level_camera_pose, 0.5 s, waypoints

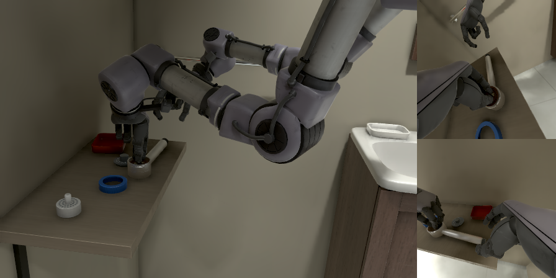R -87 329 1041, -13 79 -60, -98 0 22, 48, tips 15 15 124, 23 78 125, 5 78 125, -11 40 66, -27 38 60. L -141 368 848, 0 100 0, 4 0 -100, 2, tips 15 -38 124, 21 -56 126, 5 -55 125, -11 -40 63, -27 -38 57. Base. Camera 415, 2 35 94, 100 -4 0
R478582510487579440402500522048t500500500i500500500m500500500r500500500l500500500 L465592462500600500504500400002t500500500i500500500m500500500r500500500l500500500 B500500500

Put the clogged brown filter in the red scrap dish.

R478582510487579440402501522048m500501500r500500499 L465583462501600501504500400000t503473488i499515494m500512494r500499495l500499496
